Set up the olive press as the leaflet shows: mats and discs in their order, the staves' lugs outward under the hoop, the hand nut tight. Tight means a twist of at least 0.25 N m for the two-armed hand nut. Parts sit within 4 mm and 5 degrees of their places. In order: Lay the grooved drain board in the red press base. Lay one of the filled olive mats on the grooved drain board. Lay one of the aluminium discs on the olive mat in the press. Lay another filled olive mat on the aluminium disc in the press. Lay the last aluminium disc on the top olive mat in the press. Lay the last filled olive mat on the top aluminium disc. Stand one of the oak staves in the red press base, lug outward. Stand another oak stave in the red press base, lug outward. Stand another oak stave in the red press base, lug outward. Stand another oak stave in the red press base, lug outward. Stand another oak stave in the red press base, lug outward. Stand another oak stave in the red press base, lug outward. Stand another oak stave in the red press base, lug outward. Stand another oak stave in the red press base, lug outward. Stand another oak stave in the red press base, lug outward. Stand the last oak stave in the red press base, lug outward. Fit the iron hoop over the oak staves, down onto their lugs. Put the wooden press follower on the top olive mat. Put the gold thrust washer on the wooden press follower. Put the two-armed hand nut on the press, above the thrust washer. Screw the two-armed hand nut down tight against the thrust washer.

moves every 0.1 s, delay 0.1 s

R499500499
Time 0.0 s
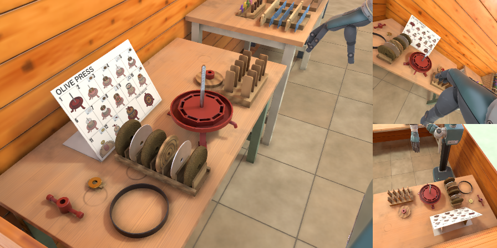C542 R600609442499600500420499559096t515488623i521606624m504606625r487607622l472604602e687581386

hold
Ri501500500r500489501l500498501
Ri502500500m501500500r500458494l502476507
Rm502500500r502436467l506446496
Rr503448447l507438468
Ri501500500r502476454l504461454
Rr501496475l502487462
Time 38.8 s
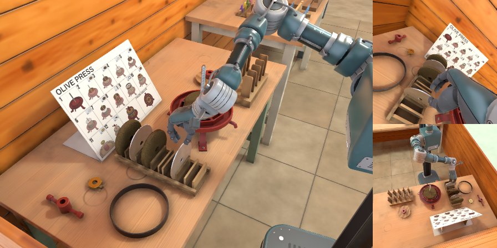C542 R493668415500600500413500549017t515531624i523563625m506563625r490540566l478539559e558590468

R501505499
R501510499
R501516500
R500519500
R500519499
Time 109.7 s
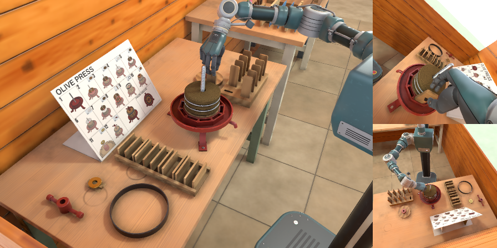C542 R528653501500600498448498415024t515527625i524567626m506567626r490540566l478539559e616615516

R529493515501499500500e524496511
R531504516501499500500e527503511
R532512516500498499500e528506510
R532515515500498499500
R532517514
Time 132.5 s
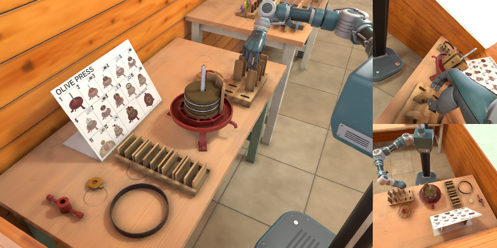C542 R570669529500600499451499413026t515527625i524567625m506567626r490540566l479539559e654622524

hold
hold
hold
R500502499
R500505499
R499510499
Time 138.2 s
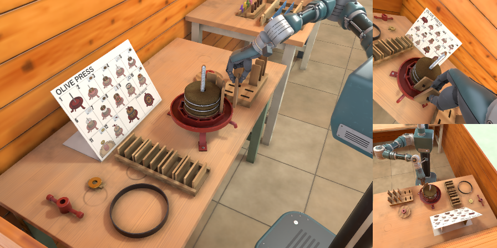C542 R543654476500600500408500538006t514537624i523558625m506558625r490543556l478542551e628600519

R486498476501519500500
R484499477500519500500
R483501479500517500500
R484503483500515500500
R487504487500512500500
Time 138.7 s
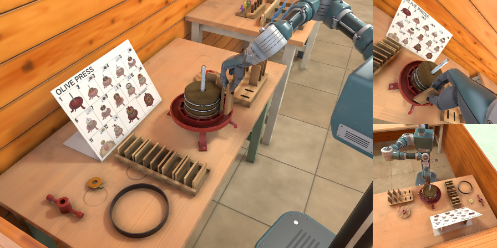C542 R534654465500600500424500566006t514537624i523558625m506558625r490543556l478542551e608598509

R491503492500509500500
R495502495501505500500
hold
hold
hold
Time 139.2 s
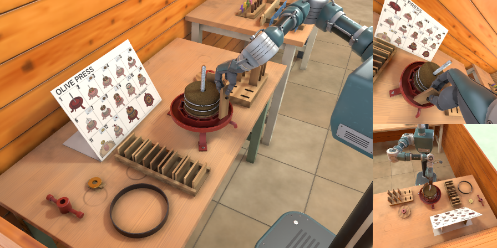C542 R531655462500600500432500574006t514537624i523558625m506558625r490543556l478542551e603598505

hold
R497500501
R494500504500500501500
R490502508500499501500
R488503509500499501500e500501502
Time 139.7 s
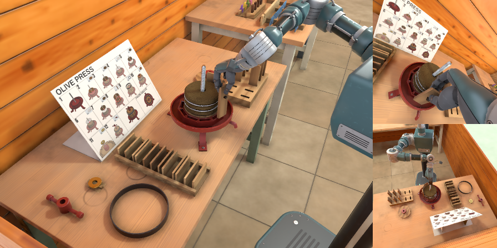C542 R529655464499600500432499573006t514537624i523558625m506558625r490543556l478542551e603599506

R490505507501499501500
R494507503
R498510501
R500508500
R501507499
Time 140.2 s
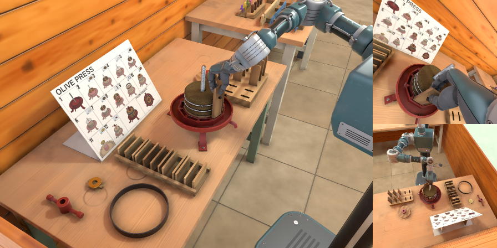C542 R526659467498600501431498573006t514537624i523558625m506558625r490543556l478542551e603601506

R500505498
Rt501513496m500492497
hold
hold
R501503499
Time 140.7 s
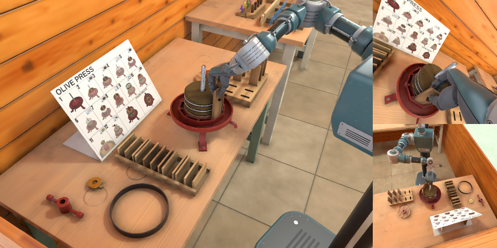C542 R526661467498600501431498573006t514536624i523558625m507558626r490543556l478542551e603601506

R501506499
R500507499
R500506498t501511496i500495498m499494497
R500504498t500504499i500498499m500498499
Rt500499500i500501500m500501500
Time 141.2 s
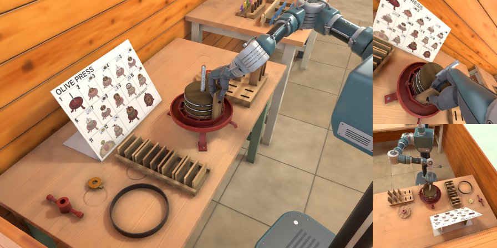C542 R526664467498600501431498573007t514536624i524558625m507558626r490543556l478542551e602603506

Rt500499500i499502500
Rt500498500i499502500m500502500
Rt500498500i500502500m500502500
R500500499t500494500i500506500m500506500r500499501l500499501
Rm500506500r500499502l500500503
Rt501496500r500498506l500499504
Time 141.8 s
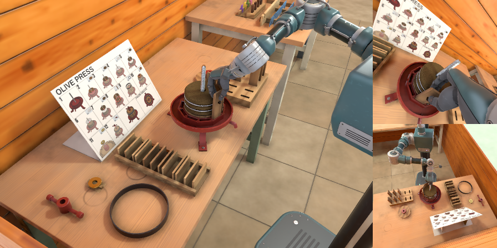C542 R526664467498600501431498573019t514530625i523564625m507564626r490542557l478542552e602603506

Ri501501501r500499504l501498506
R500499499r500497504
R500494499i501500500r500498503l500499502
R501488499t500498500i500501500m499501500r500499503l500500502
R504481501500497500500i500502500r500500502
